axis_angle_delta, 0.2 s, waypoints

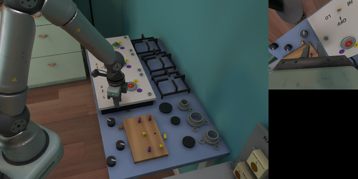R 385 -182 107, 2 0 -100, 96 29 2, 26. Base. Camera -192 -582 854, 63 35 -69, 48 -88 0

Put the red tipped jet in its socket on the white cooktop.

position: -3.3 -2.2 -1.2; rotation: -0.01 0.14 0.99 8.1
base: 0.0 0.0 0.0
